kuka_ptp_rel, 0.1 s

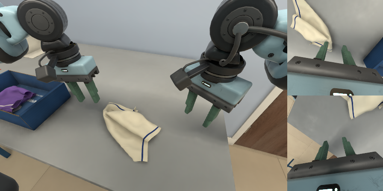R joints 137 19 -82 99 -78 100 -65, 481 -37 125, 0 0 -100, 55 84 0, 43. L joints 148 62 -96 116 109 -90 61, 462 273 110, 1 -14 -99, -10 99 -14, 42. Torso joints 253. Base. Head 18 42. Camera 239 26 379, 71 23 -67, 31 -95 0

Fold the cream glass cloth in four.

R: PTP_REL {A1 -0.53, A2 -2.42, A3 -0.31, A4 -1.76, A5 -0.97, A6 -0.36, A7 -2.48}
L: PTP_REL {A1 0.63, A2 0.00, A3 0.11, A4 0.80, A5 -0.09, A6 -1.10, A7 1.46}
